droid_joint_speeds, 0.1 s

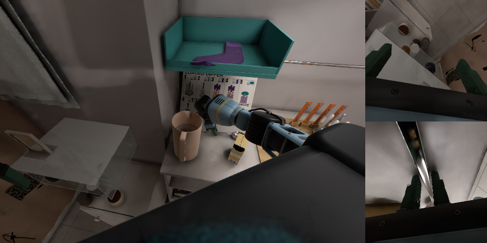R joints 67 27 -72 44 52 -92 141, 518 -403 18, -22 -36 -91, 84 -54 1, 19. L joints 83 70 -67 119 -90 101 -131, 368 348 281, 0 0 -100, 0 100 0, 110. Torso joints 515. Base. Camera 90 -30 642, 65 -26 -71, -37 -93 0

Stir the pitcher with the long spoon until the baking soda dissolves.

[-0.01, 0.03, 0.02, 0.06, 0.02, 0.00, 0.01, 0.68, 0.00, 0.00, 0.00, 0.01, 0.00, 0.00, 0.01, 0.00, 0.000, 0.000, 0.000, 0.00]
